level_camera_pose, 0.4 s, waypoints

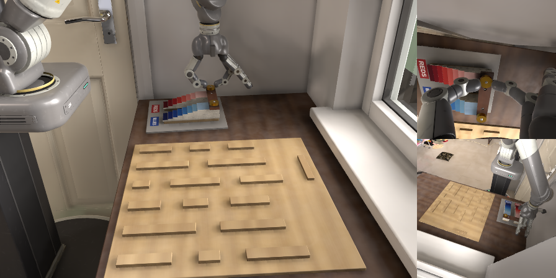R -3 477 1164, 0 100 3, 99 0 14, 20, tips 0 -23 158, 30 119 162, 0 20 160, -30 118 162. Camera 548, -1 50 87, 100 2 0
R499619541500600503599500514020t500500500i500500500m500500500r500500500

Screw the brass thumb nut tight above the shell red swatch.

R499619541500600502578501437005t500505497i500487509m500490495r500487508
